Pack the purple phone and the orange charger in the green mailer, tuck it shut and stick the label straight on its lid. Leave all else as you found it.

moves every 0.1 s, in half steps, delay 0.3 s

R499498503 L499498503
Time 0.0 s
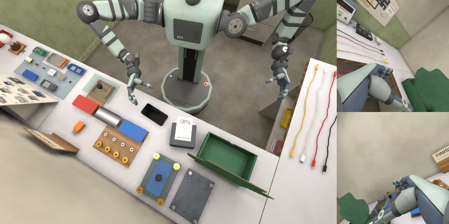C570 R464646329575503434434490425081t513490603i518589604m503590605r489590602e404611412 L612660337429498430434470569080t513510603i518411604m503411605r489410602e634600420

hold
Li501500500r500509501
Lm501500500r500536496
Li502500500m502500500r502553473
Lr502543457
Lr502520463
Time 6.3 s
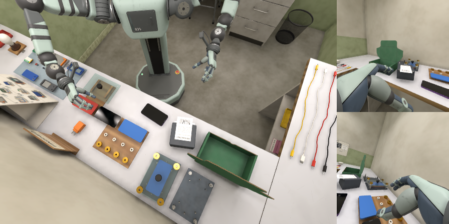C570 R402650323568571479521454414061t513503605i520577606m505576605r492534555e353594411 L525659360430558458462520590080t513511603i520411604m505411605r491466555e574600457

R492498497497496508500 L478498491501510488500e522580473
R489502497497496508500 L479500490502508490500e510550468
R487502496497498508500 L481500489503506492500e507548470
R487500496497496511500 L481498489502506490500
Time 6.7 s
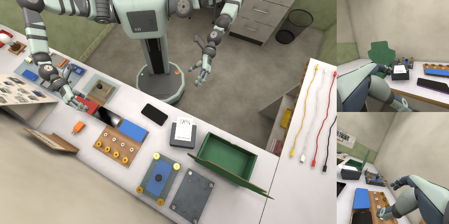C570 R398651321559578479531454417061t513503605i520577606m505576605r492534555e355593410 L518658355433566465475524594080t513511603i520411604m505411605r491466555e583622453

R478500493494494519500 L467496479501512484500
R469502487491490527500 L450496467502520477500e484588380
R464502482491488531500 L439496459503524471500e467560360
R461504481491488531500 L436498458504524469500e456524365
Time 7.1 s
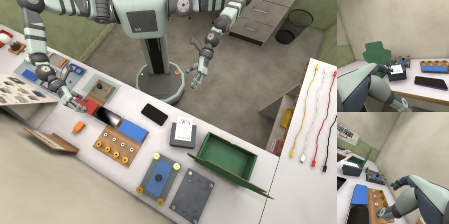C570 R395652319553582479537455419061t513503605i520577606m505576605r492534555e357592409 L514659353437571470482524595080t513511603i520411604m505411605r491466555e584635443

R461504486489488530500 L436496463502524470500e452492383
R462502488489488530500 L437492465502524470500e449476396
R464502487490488532500 L437492465502524470500e442460404
R465504484491488531500e511504486 L438494462502524470500e439450415
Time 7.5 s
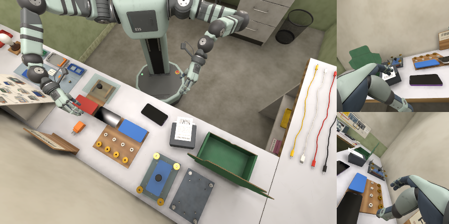C570 R387653315536590477553460426061t513503605i520577606m505576605r492534555e360592405 L502658344448584482504523597080t513511603i520411604m505411605r491466555e576642416

R465504484491488531500e515504481 L437496460502524470500e436442427
R464504487490488532500 L438496462503524471500e427444432
R466502486490488532500 L438494462502524472500e423442441
R466502486490490532500 L438496462502524472500e416446446
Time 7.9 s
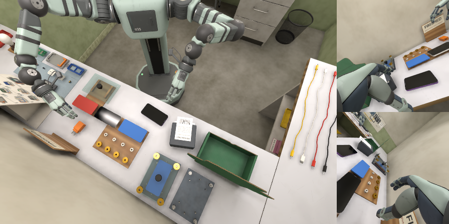C570 R378654311517594472568468434061t513503605i520577606m505576605r492534555e363592402 L489658336466594492526518595080t513511603i520411604m505411605r491466555e563632398

R464504487490490530500 L439496464502524472500e411448453
R467504488491490527500 L443496466502522472500e409448463
R475504490493492522500 L455496473501516479500e425458476
R486500494495494516500 L469496484500510487500e444478483
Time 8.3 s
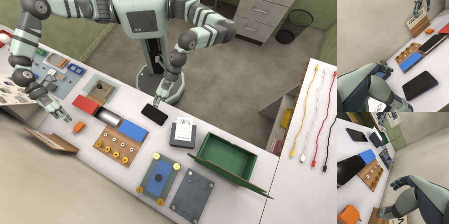C570 R371655308500594466578479442061t513503605i520577606m505576605r492534555e366592400 L478658328483599497544510589080t513511603i520411604m505411605r491466555e550623389

L487498493499506494500e470494490
hold
hold
R502498504
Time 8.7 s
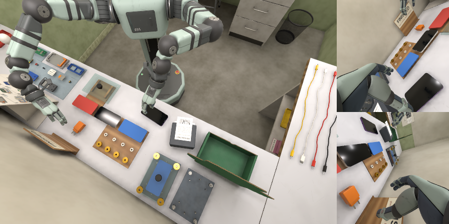C570 R364656305486591461585490448061t513503605i520577606m505576605r492534555e368593397 L468657322500600500556500583080t513511603i520411604m505411605r491466555e534614383

hold
hold
R502498504 L503498505
R503498505
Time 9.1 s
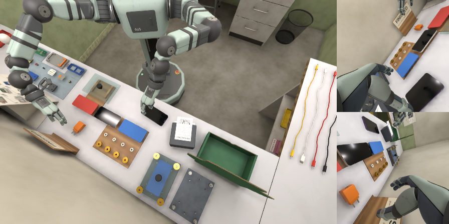C570 R364656305486591461585490448061t513503605i520577606m505576605r492534555e368593397 L468657322500600500557500582080t513511603i520411604m505411605r491466555e534614383

hold
hold
hold
R504502503 L504502503
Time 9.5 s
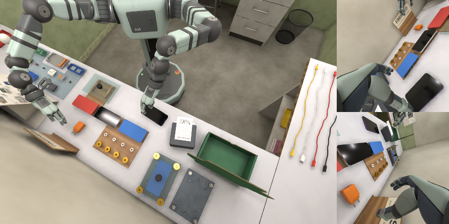C570 R364656305486591461585490448061t513503605i520577606m505576605r492534555e368593397 L468657322500600500556500583080t513511603i520411604m505411605r491466555e534614383

R504514503e502522495 L502516504e497516499
R502532504e500540496 L502534504e495534498
R501546502e500550496 L501546502e496548497
R501548502e499550494 L503548501e498548496
R502546504e500548496 L502548504e499546498
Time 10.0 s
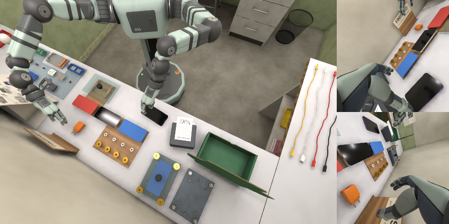C570 R364658305486591460585490448061t513503605i520577606m505576605r492534555e368594397 L468659322500600499556501583080t513511603i520411604m505411605r491466555e534615383

R502540504e500546496 L502542504e497542499
R502534504e501544497 L502536504500500500500e495540498
R504524503e500542500 L501524502e493534499
R504512503 L501512502
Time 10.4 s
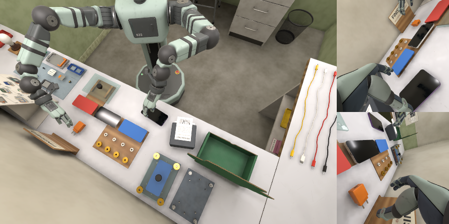C570 R364670305486591461585490448061t513503605i520577606m505576605r492534555e368606397 L468671322500600500557500583080t513511603i520411604m505411605r491466555e535627383

hold
hold
R502498504
hold
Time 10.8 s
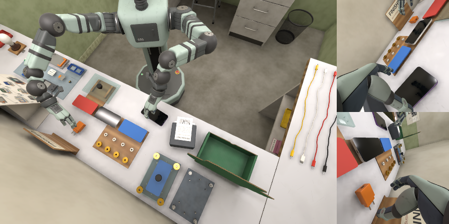C570 R364674305486591461585490448061t513503605i520577606m505576605r492534555e368610398 L468675322500600500556500583080t513511603i520411604m505411605r491466555e534631383

R501502502m500498500 L503502501i500501500
R504510503t500503500i500497500m500496500 L502512504t500499500m500501500
R505522504 L502526504
R508542507m500498500 L501546502500502500500
